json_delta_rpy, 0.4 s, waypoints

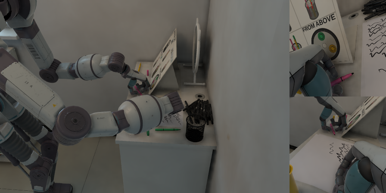R 685 -45 -1, -34 6 -94, 15 99 0, 0, tips 24 49 133, 28 63 134, 9 56 79. L 626 211 0, 1 -3 -100, -92 -40 0, 10, tips 24 -36 133, 26 -79 136, 8 -54 93. Base. Camera 612 -1067 864, 3 82 -57, 100 -5 -2

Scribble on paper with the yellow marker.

{"right": {"position": {"x": -0.6, "y": -0.1, "z": -3.8}, "rotation": {"roll": 0.0, "pitch": 0.2, "yaw": 0.0}, "thumb": {"thumb_x": 3.2, "thumb_y": 16.4, "thumb_z": -9.8}, "index": {"index_x": 3.9, "index_y": -15.3, "index_z": -10.1}, "middle": {"middle_x": 0.0, "middle_y": 0.0, "middle_z": -0.1}}, "left": {"position": {"x": -0.5, "y": 11.2, "z": 25.0}, "rotation": {"roll": 0.0, "pitch": 0.0, "yaw": -1.0}, "grip": 0.09, "thumb": {"thumb_x": 0.1, "thumb_y": 0.0, "thumb_z": 0.1}, "index": {"index_x": -0.1, "index_y": -0.1, "index_z": 0.0}, "middle": {"middle_x": 0.0, "middle_y": -0.1, "middle_z": 0.2}}, "base": {"forward": -0.1, "left": 0.0, "turn_left": 0.0}}
